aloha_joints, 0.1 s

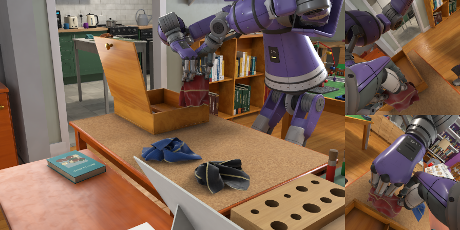R joints 86 26 -56 88 87 -80 -38, 504 -4 987, -1 1 -100, -1 100 1, 0, tips 15 37 124, 23 50 126, 4 52 125, -13 47 122. L joints 125 35 -112 109 113 -38 -30, 428 -5 987, 0 0 -100, 0 100 0, 0, tips 14 -38 125, 21 -53 126, 3 -50 126, -12 -47 122. Torso joints 454. Base. Camera 1262 1014 1239, -53 -79 -30, -83 56 -1
[2.186, 0.617, -1.957, 1.900, 1.964, -0.672, -0.517, 0.00, 0.014, -0.038, 0.125, 0.021, -0.053, 0.126, 0.003, -0.050, 0.126, -0.012, -0.047, 0.122, 1.502, 0.448, -0.974, 1.535, 1.520, -1.390, -0.669, 0.00, 0.015, 0.037, 0.124, 0.023, 0.050, 0.126, 0.004, 0.052, 0.125, -0.013, 0.047, 0.122, 0.454, 0.000, 0.000, 0.000]

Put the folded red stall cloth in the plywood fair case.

[2.185, 0.622, -1.956, 1.902, 1.965, -0.672, -0.521, 0.00, 0.019, -0.067, 0.111, 0.020, -0.037, 0.118, 0.005, -0.040, 0.121, -0.013, -0.047, 0.122, 1.504, 0.444, -0.975, 1.534, 1.518, -1.390, -0.666, 0.00, 0.018, 0.067, 0.111, 0.019, 0.033, 0.118, 0.005, 0.043, 0.121, -0.013, 0.048, 0.122, 0.454, 0.000, -0.033, -0.002]
